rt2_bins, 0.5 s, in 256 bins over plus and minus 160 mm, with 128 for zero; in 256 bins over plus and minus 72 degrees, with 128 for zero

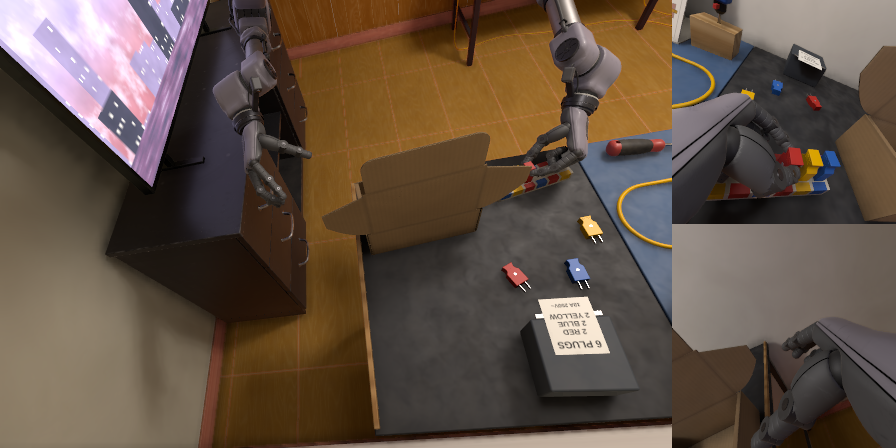R 407 -228 185, 40 75 -53, 89 -46 3, 96, tips 15 -12 123, 26 105 124, 5 106 125, -16 106 122, -40 102 103. L 391 269 56, 17 -81 -56, -94 -30 14, 7, tips 16 -31 124, 22 -59 125, 5 -45 62, -12 -43 55, -28 -40 51. Base. Camera 870 -55 700, -53 -15 -83, 5 98 -20

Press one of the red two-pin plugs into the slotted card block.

0 128 128 128 128 128 128 0 128 128 128 128 128 128 128 128 128 128 128 128 128 128 128 127 127 126 128 128 127 255 127 137 131 128 120 132 128 128 128 128 128 128 128 128 128 128 128 128
